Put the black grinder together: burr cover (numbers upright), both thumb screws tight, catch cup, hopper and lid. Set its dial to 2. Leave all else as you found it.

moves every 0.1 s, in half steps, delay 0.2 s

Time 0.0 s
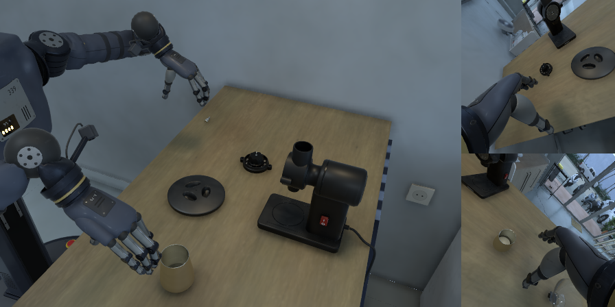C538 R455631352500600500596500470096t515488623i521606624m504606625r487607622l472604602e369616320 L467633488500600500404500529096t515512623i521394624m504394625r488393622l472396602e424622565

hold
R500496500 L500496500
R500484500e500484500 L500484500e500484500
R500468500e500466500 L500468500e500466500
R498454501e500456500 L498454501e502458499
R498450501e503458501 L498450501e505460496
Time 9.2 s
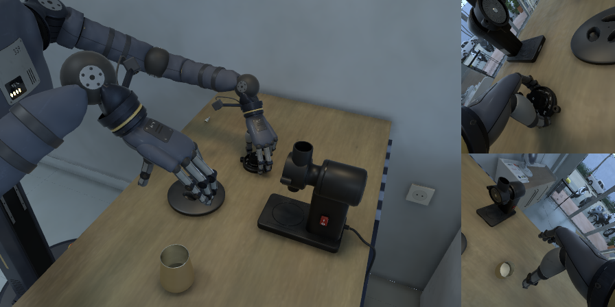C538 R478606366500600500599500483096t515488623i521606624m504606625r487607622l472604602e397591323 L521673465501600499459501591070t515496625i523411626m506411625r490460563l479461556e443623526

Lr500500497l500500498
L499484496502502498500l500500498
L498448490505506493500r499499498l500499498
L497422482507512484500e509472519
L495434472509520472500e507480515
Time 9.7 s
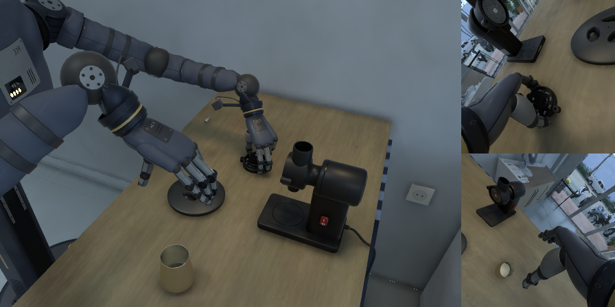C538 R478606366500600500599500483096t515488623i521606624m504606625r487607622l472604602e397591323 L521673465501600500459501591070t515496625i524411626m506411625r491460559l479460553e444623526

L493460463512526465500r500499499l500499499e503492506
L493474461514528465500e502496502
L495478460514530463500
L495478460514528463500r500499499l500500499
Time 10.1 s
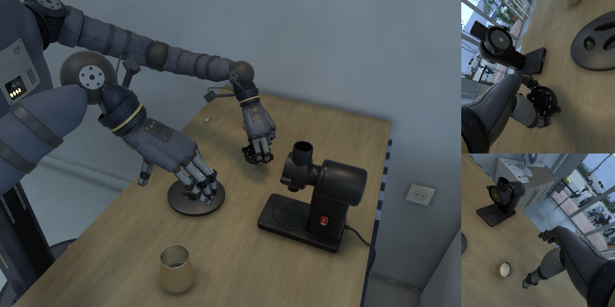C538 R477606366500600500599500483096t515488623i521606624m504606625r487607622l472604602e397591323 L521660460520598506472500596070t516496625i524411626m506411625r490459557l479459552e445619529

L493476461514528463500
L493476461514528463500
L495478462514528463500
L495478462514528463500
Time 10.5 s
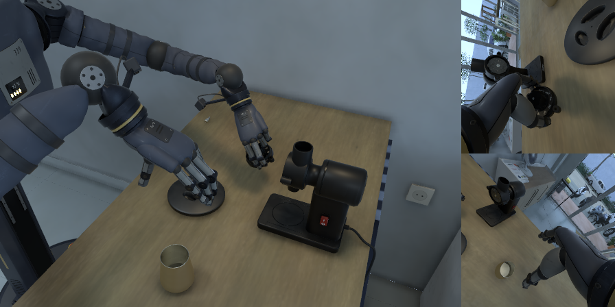C538 R478606366500600500599500483096t515488623i521606624m504606625r487607622l472604602e397591323 L521655451548588509493494600070t516496625i524411626m506411625r490458556l478458551e445619529

L495478462514528463500
L496480464514528463500
L496480464514528463500
L496480464514528463500
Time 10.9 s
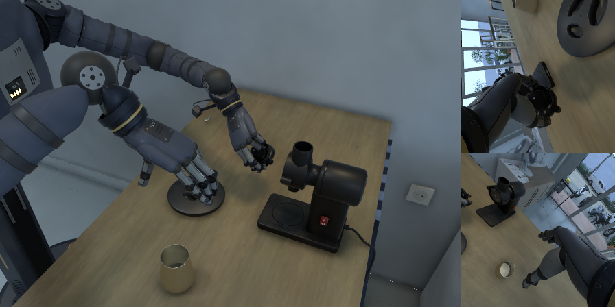C538 R478606366500600500599500483096t515488623i521606624m504606625r487607622l472604602e397591323 L521650443571570504510483598070t516496625i524411626m506411625r490458556l478458551e446618527

L498480464514528463500
L498480464514528463500
L498480464514528463500
L498480466514528463500
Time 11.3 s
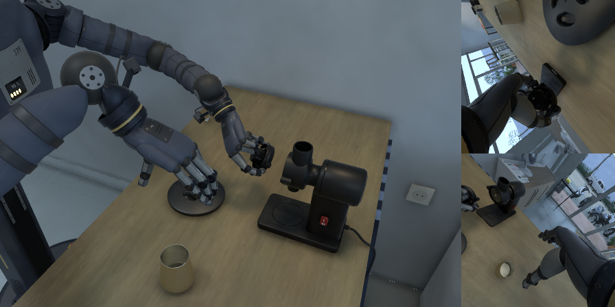C538 R478606366500600500599500483096t515488623i521606624m504606625r487607622l472604602e397591323 L521645434588547494524468592070t516496625i524411626m507411625r490458556l478458551e446618526

L500480465514528463500
L500480465514528463500
L500480467514528463500
L500480467514528463500
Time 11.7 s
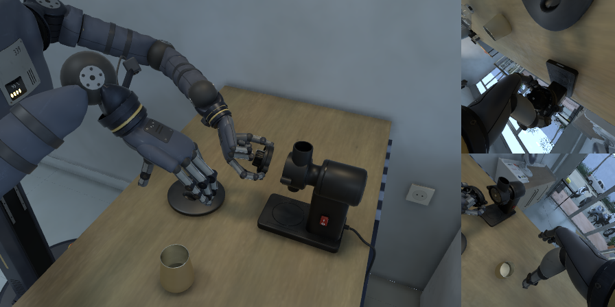C538 R478606366500600500599500483096t515488623i521606624m504606625r487607622l472604602e397591323 L521640426595523478531451581070t516496625i524411626m507411625r490458556l478458551e448616525

L501482471511524470500
L501488484505514483500
L499496496
hold
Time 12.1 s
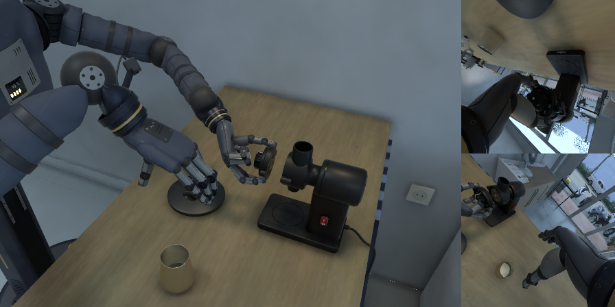C538 R478606366500600500599500483096t515488623i521606624m504606625r487607622l472604602e397591323 L522635418592501461531435569070t516496625i524411626m507411625r490458556l478458551e450613523

hold
hold
hold
Lt499471497i498515500m500516498r500499499
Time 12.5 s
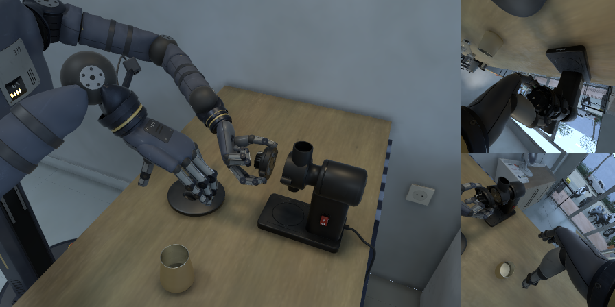C538 R478606366500600500599500483096t515488623i521606624m504606625r487607622l472604602e397591323 L522635418591499459531434568070t516496625i524411626m507411625r490458556l478458551e450612523

hold
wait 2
L515498493502498502500
L530500487503498504500
L534500486501500504500
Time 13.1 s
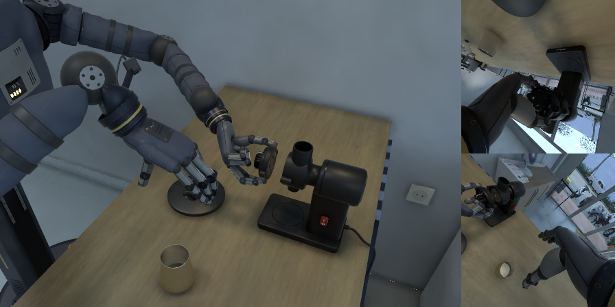C538 R478606366500600500599500483096t515488623i521606624m504606625r487607622l472604602e397591323 L522635418591499459531434569070t515496625i524411626m507411625r490457555l478458551e450612523

L528500489501500504500
L521498492
L513498494
L509498496
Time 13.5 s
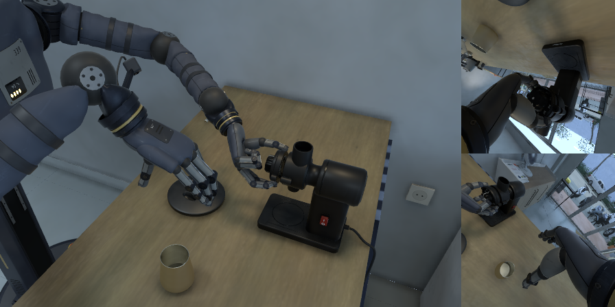C538 R478606366500600500599500483096t515488623i521606624m504606625r487607622l472604602e397591323 L528635415591502460532434568070t515495625i524411626m507411625r490457555l478458551e453607517

L508498497
hold
L508498497
Lt502471497
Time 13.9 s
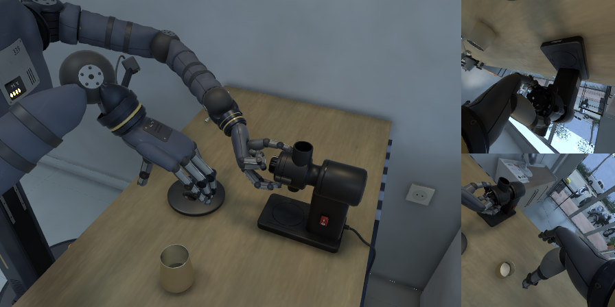C538 R477605366500600500599500483096t515488623i521606624m504606625r487607622l472604602e397591323 L530635414591503460532434568070t515496625i524411626m507411625r490457555l478458551e453606515

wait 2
L504500497
L500500500
L496500501
L494500501
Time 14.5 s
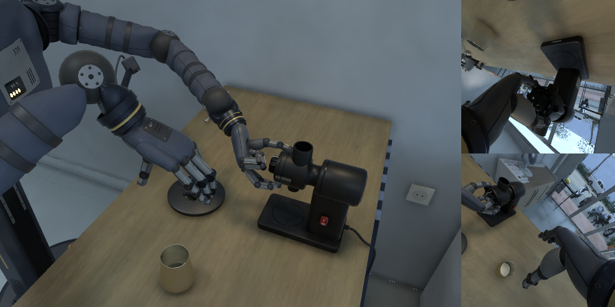C538 R477606366500600500599500483096t515488623i521606624m504606625r487607622l472604602e397591323 L530635414591503460532434568070t515496625i524411626m507411625r490457555l478458551e453606515

L494500501
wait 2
L496500501t501485500i499507500m500508499
L498500500t500499500i500501500m500501500
Lt500501500i500498500m500499500
L496500501t500502500i500497500m500497500
L491500504t500503500i500496500m500496500
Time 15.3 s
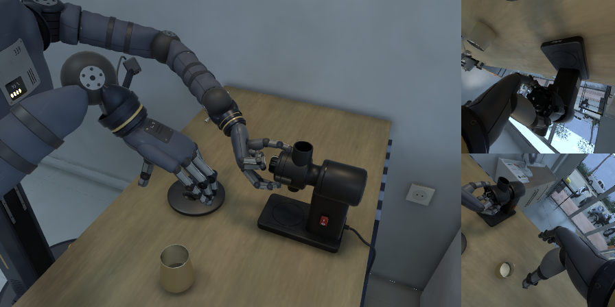C538 R478606366500600500599500483096t515488623i521606624m504606625r487607622l472604602e397591323 L530635414591503460532434568072t515497624i524410626m507410625r490457555l478458551e453606516

L483500509t500508500i500492500m500492500r500501502l500501501
L472500515t500510499m500490500r500502506l501502505
L459498520i500494500r500501504l500501504
L447498524t500503500i500497500r500503504l501502504
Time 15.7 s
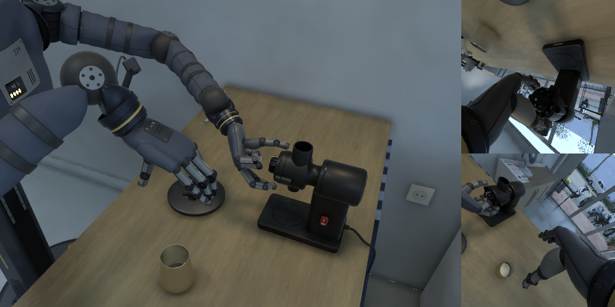C538 R478606366500600500599500483096t515488623i521606624m504606625r487607622l472604602e397591323 L527635415591503460532434568086t515504625i524403626m507403625r490458557l478459551e453607518

L445496524r500501505l501501504
L464498517l501501504
Li499500500r500499503
Lr500500502
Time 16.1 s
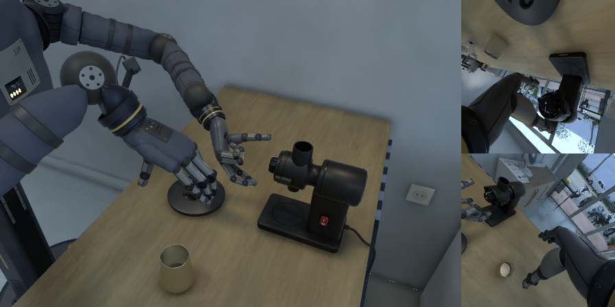C538 R477606366500600500599500483096t515488623i521606624m504606625r487607622l472604602e397591323 L516635420591503460532434568096t515509624i524398626m507398625r490460563l479461557e449612526

hold
hold
hold
Li500499500m499501500
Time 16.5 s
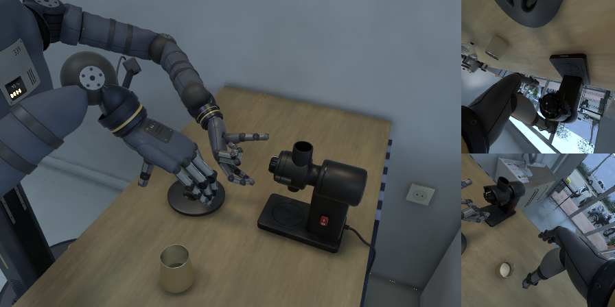C538 R478606366500600500599500483096t515488623i521606624m504606625r487607622l472604602e397591323 L516635420591503460532434568096t515509624i523398626m507398625r490460566l479461559e449612527

Lt500501500i498498499m499515499
Lt500502500i495497499m498543485
Lt500503499i493496498m499554461
L498500500m501538454
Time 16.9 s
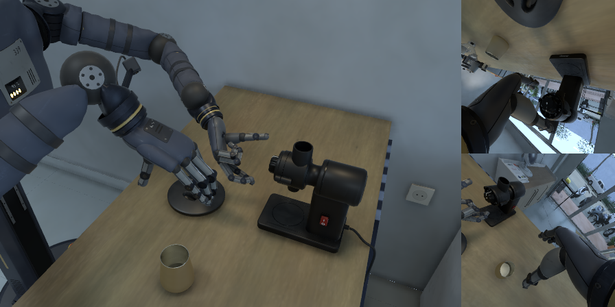C538 R478606366500600500599500483096t515488623i521606624m504606625r487607622l472604602e397591323 L516635420591503460532434568091t515510624i522399626m506408625r490460566l479461559e449612527

Li497497499m501515466
Lm501503486
Lm500501496
hold
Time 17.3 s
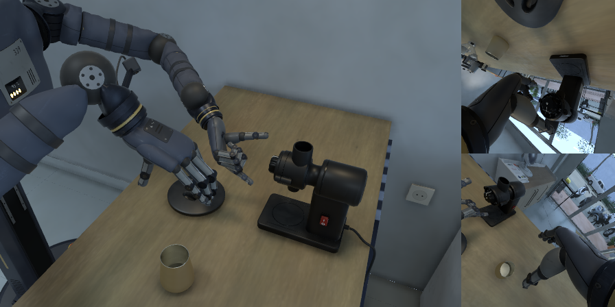C538 R478606366500600500599500483096t515488623i521606624m504606625r487607622l472604602e397591323 L516635420591503460532434568071t515512623i516396624m506456577r490460566l479461559e449612527

L495470495495502497500t500487501i500508501m500500499
L485420486486506490500t500484500i499516500
L472386479477514486500t500486498i500515497
L460380471473522485500t500490492i500514488
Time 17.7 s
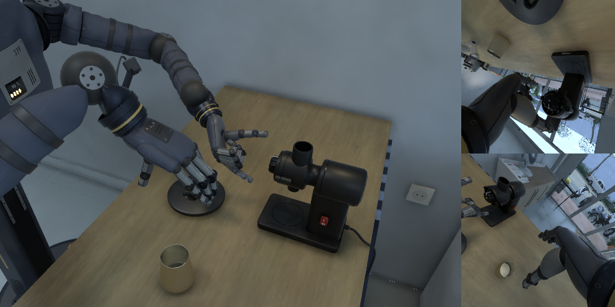C538 R478606366500600500599500483096t515488623i521606624m504606625r487607622l472604602e397591323 L515630419591500459531435569061t515505624i516400625m506457575r490460566l479461559e449612527

L447398467476532488500t500488485i501512484
L438428468482538493500t501490486i501511487
L432450470487542496500t501489490i501510494
L437472479494538499500t501490496i501510499
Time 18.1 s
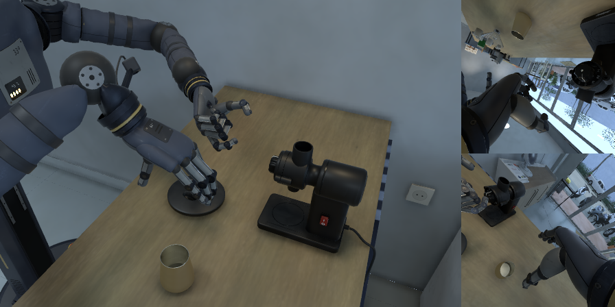C538 R477606366500600500599500483096t515488623i521606624m504606625r487607622l472604602e397591323 L505606412581483444540445573033t516487613i516421611m506456574r490460566l479461559e450605531

L450492493500530502500t501493499i501505500
L458508501505526505500t500497500i500504500e497348482
L458510503509526506500i500502500e492384477
L456512502509526506500i500502500e491414471
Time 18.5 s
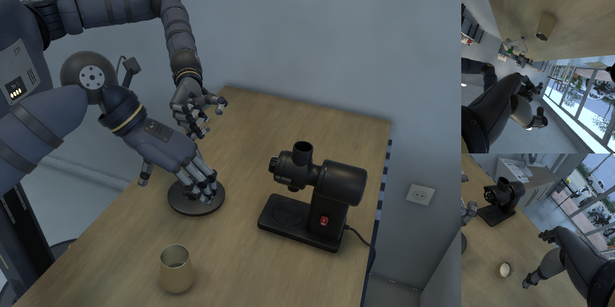C538 R478606366500600500599500483096t515488623i521606624m504606625r487607622l472604602e397591323 L492601408564481426557447563018t517477607i517431608m506457574r490460566l479461559e453579533

L443530510518534509500t500497500e487410460
L427554525531544515500t500498499i500503499e482412456
L423574546542546519500t500499500i500501500e483436464
L432586561548540518500t501498499i501503499e489462473
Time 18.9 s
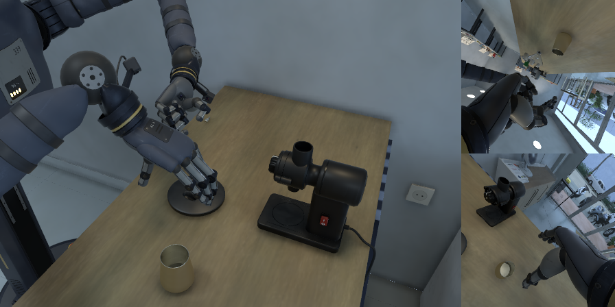C538 R478606366500600500599500483096t515488623i521606624m504606625r487607622l472604602e397591323 L480607409546493411573446542016t517475607i517433608m506457574r490460566l479461559e450557527

L448588574552532517500t501498500i500499500e495476481
L460588584556526516500e497486484
L471584590557520512500e500496490
L480580595557516510500e503504493
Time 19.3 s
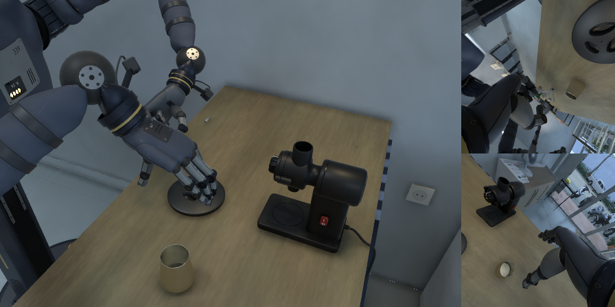C538 R478606366500600500599500483096t515488623i521606624m504606625r487607622l472604602e397591323 L465626423518531407586450501013t517473606i518434607m506457574r490460566l479461559e448547521

L489574599558512508500e505506493
L496570604558510508500e507514495
L505564607560506504500e509520503
L509558610559504502500e509526506
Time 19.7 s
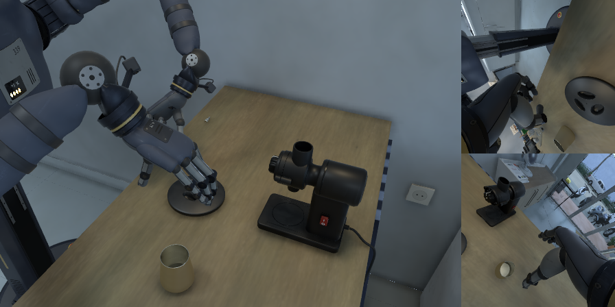C538 R477606366500600500599500483096t515488623i521606624m504606625r487607622l472604602e397591323 L460644446505568426588463472013t517473606i517433608m506457574r490460566l479461559e448547521

L516550613560500497500e509526506
L522544614562498495500e511530506
L527538615562498493500e511532506
L531532614561496491500e511536506
